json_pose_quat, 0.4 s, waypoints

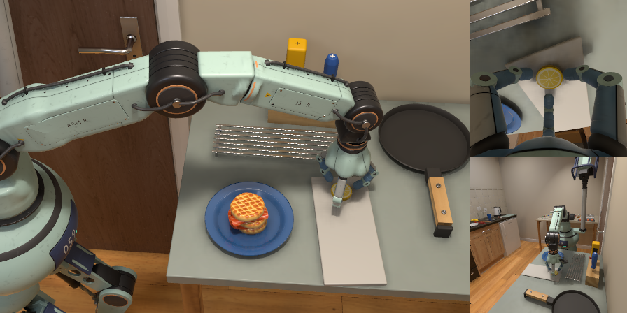R 644 152 25, 1 0 -100, 75 -66 1, 52, tips 0 -35 138, 29 17 137, -29 17 137. Base. Camera 517 -639 1039, -9 64 -76, 99 14 0
{"arm": {"position": [0.644, 0.152, 0.025], "rotation": [0.003, 0.911, 0.413, 0.002], "gripper": 0.052, "thumb": [0.000, -0.035, 0.138], "index": [0.029, 0.017, 0.137], "middle": [-0.029, 0.017, 0.137]}, "base": [0.000, 0.000, 0.000]}

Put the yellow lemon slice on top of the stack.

{"arm": {"position": [0.645, 0.150, 0.023], "rotation": [0.001, 0.912, 0.411, 0.004], "gripper": 0.055, "thumb": [0.000, -0.036, 0.137], "index": [0.031, 0.018, 0.137], "middle": [-0.031, 0.018, 0.137]}, "base": [-0.001, -0.001, 0.000]}
